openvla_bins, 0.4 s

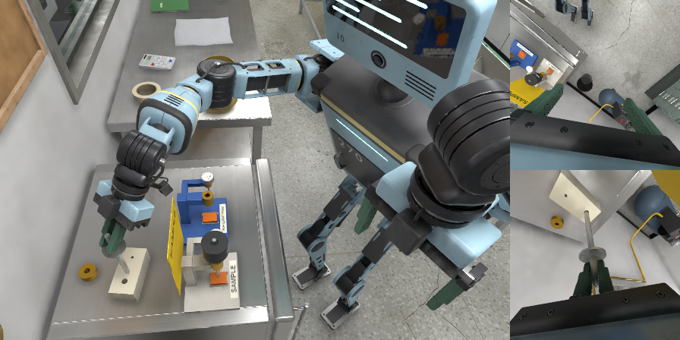R -297 150 697, -41 87 27, 80 49 -36, 12. L 180 112 431, -3 66 75, 55 63 -54, 110. Base. Camera 851, 3 -67 -75

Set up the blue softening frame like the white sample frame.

172 73 142 127 129 128 1 128 128 128 128 128 128 255 128 128 128
